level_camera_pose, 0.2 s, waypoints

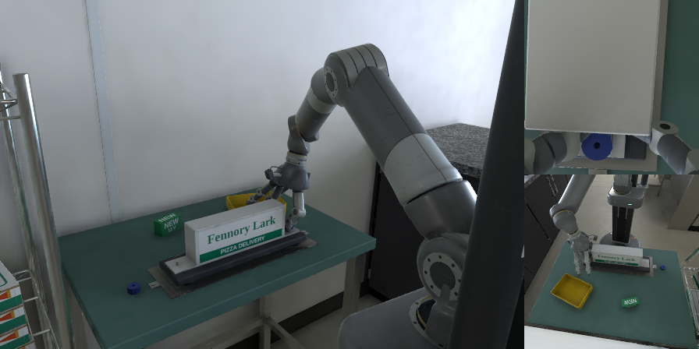R 63 530 1110, -21 97 -15, -59 0 81, 31, tips 0 -29 176, 30 125 157, 0 25 178, -30 124 157. Camera 591, 0 33 94, 100 -1 0
R516633527479597485441500581031t500500500i500500500m500500500r500500500

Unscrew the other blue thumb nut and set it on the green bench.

R520632529479597485441500581032m500500501r500500501
